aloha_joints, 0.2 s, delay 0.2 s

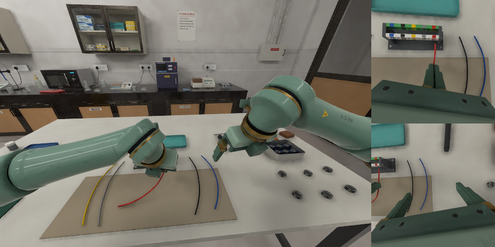R joints 107 59 -62 131 -143 129 23, 505 -248 129, 40 0 -92, -2 -100 0, 110. L joints 109 14 -82 104 -148 105 33, 570 -35 59, 43 -18 -88, -39 -92 0, 2. Torso joints 132. Base. Camera 257 -25 390, 86 -24 -46, -27 -96 0
[1.897, 0.244, -1.433, 1.820, -2.581, 1.826, 0.580, 0.02, 1.875, 1.036, -1.078, 2.292, -2.491, 2.251, 0.394, 1.00, 0.132, 0.000, 0.000, 0.000]

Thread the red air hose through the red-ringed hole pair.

[1.919, 0.245, -1.468, 1.815, -2.578, 1.791, 0.641, 0.00, 1.877, 1.036, -1.077, 2.292, -2.490, 2.252, 0.394, 1.00, 0.132, 0.000, 0.000, 0.000]
